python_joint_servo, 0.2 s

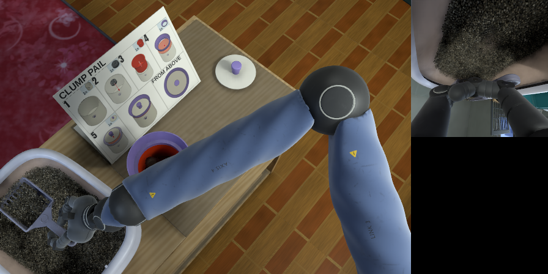R joints 121 21 -121 109 -32 -10 41, 841 135 155, 49 47 -73, -73 68 -5, 0, tips 0 -3 165, 15 -28 116, -15 32 178. Torso joints 531. Base. Camera 444 -27 1173, 30 -26 -92, -65 -76 0
arm.servo_j([2.107, 0.366, -2.108, 1.910, -0.556, -0.171, 0.708])
arm.gripper.move(0.000)
arm.move_thumb(0.000, -0.003, 0.165)
arm.move_index(0.015, -0.028, 0.116)
arm.move_middle(-0.015, 0.032, 0.178)
torso.move(0.531)
base.move(0.000, 0.000, 0.000)

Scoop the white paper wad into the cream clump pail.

arm.servo_j([2.112, 0.300, -2.089, 1.879, -0.593, -0.123, 0.774])
arm.move_thumb(0.000, 0.003, 0.162)
arm.move_index(0.015, -0.029, 0.114)
arm.move_middle(-0.015, 0.018, 0.174)
base.move(0.000, 0.000, 0.002)
